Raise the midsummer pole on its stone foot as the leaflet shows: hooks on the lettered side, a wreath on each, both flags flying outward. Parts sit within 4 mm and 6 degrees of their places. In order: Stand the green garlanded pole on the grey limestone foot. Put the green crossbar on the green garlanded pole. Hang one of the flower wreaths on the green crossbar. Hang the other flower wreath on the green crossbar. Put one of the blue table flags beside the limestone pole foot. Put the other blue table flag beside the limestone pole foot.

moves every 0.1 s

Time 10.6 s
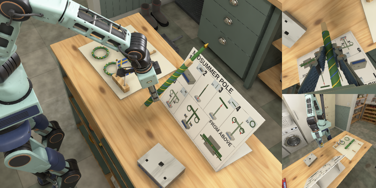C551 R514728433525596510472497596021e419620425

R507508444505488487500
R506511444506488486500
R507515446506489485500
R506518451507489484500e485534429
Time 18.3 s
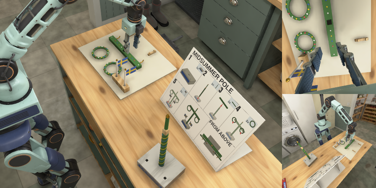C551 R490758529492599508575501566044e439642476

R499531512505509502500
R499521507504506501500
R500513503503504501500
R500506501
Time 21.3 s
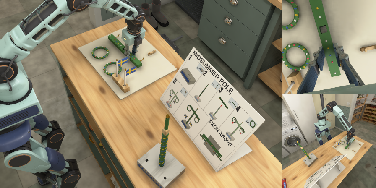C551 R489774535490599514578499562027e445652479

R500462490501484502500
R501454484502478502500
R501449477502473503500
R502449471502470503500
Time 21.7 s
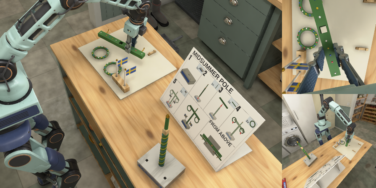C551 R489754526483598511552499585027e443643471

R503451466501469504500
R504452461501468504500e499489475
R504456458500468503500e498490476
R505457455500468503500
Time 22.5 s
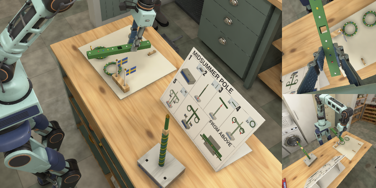C551 R493716489476597490459499591027e437632452

R509465450499468501500
R510465450500468500500
R510466450500469500500
R510468449500469500500
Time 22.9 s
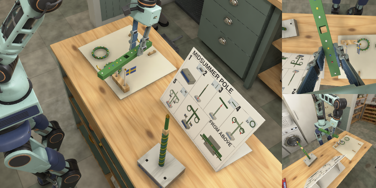C551 R497703469482597481425499566027e431626444

R511470449500469500500
R512470448500469499500
R513471447501468499500e483490478
R513472448501468500500
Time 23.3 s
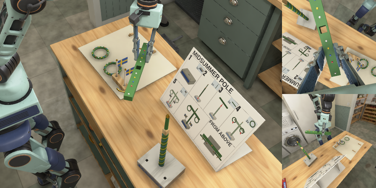C551 R503688443496597476402500518027e423621435

R515474446502468500500
R515476447502469500500
R516479445502468500500
R517484447502469500500
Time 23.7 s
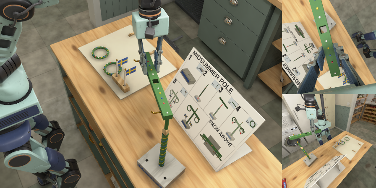C551 R510678420506598480405500470027e419619426

R516492451502471500500
R514499459502474501500
R511505468501479500500
R509509476500484500500
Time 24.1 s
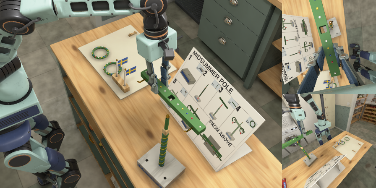C551 R515679403511598487421500438027e421623417

R505508486500489500500
R503505493500493500500
R501503497
hold
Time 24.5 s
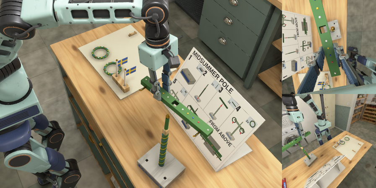C551 R516681400512599488427500431027e422625414

hold
hold
R497500498
R494501495
R490502492499500500500e489495495
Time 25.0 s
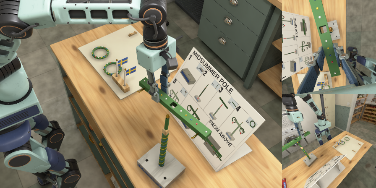C551 R514681398512599487427500431027e420624413

R489505492
R492511493
R496517497
R499521499
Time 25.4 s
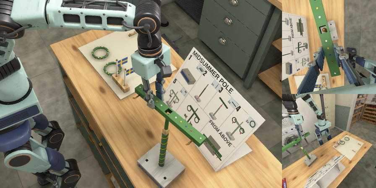C551 R512687396511598487427499431027e416622412

R499523500
R499523500
R500524500
R500525500
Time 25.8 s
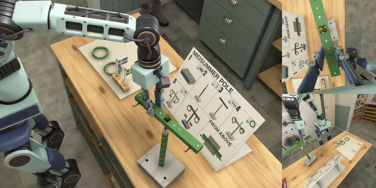C551 R511698396511598487427499432027e416623411

R500524500
R500519500
R500515501
R500512501
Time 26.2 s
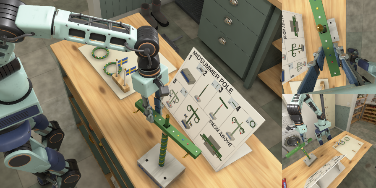C551 R512706396511598487427499431027e417624410

R499511500
R500511500
R500511500
R500509500
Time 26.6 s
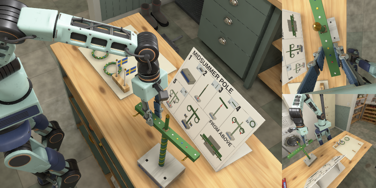C551 R512711396511598487427499431027e418624409

R500506500500501500523
hold
R500501500500500500500
R500500500
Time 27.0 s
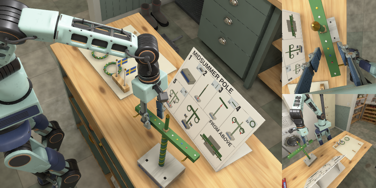C551 R512712396511598487427499432050e418624409

hold
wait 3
R499497500
R498493502
R495486507
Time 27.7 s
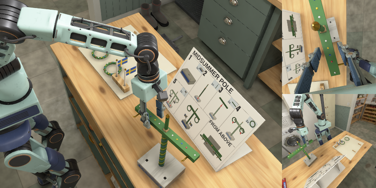C551 R511711396511598487427499432050e417624409

R491481514
R484480525
R477484535500500500540
R474494543500500500540
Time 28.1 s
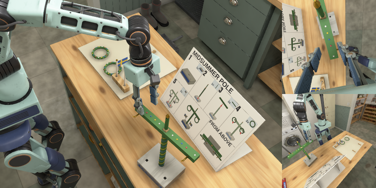C551 R505703406512598486427500432051e410618416

R472503548500500500540e478485523
R472511550500498501540e481489520
R472516551501496502537
R474519551502493502500
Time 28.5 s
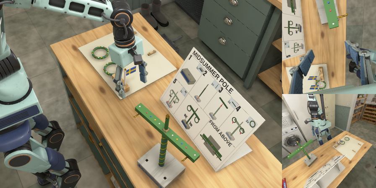C551 R492707428512598487429499430090e401612426

R475520550503490503500
R475521551503486503500
R476523551503483504500
R477523552503482504500
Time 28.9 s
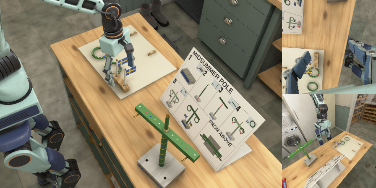C551 R481717451510599492445499417108e399611432

R478523550503482503500
R478524550502482503500
R479524551502482503500e522507498
R480525550502482503500e527509499
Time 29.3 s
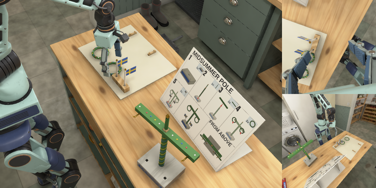C551 R473726471507600496466499406108e405612433

R480525550501482502500e530511504
R481525551501482502500
R481526552501482502500
R482526551501482502500
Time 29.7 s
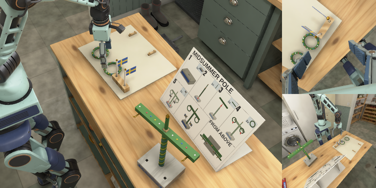C551 R463739496504600498497499400108e420619437

R482526550501482501500
R483527550501482501500
R484527550501483501500
R485528549501484501500
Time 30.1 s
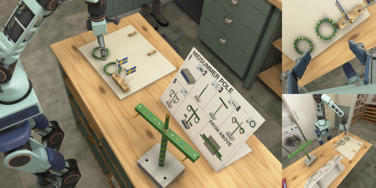C551 R456751518502600499524499403108e435629451

R486528548501486501500
R488528544501489501500
R489528539501492500500
R492524532501496500500
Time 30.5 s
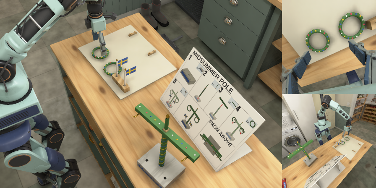C551 R450764538500600499541499409109e443642468

R495520524501498500500
R497514515
R498509509
hold
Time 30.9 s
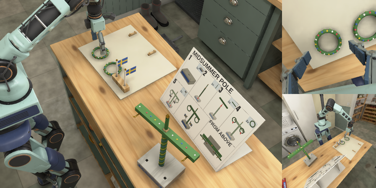C551 R448770546500600499543499410108e444648476

hold
hold
R500500500
R500501500
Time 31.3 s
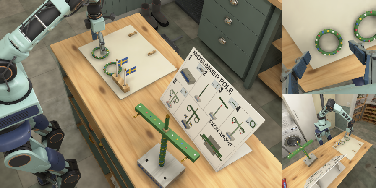C551 R448771546500600500543500410108e444648476

R501504500
R502508501
R503513502
R503517501
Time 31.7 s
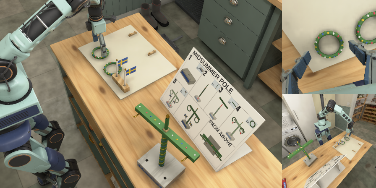C551 R449775546500600500543500410108e445651477

R502518500
R500517500
R500513500
R500508500
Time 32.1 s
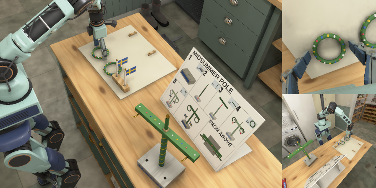C551 R449782547500600500543500410109e446655480

R500503500
hold
hold
R500500500500500500475
hold
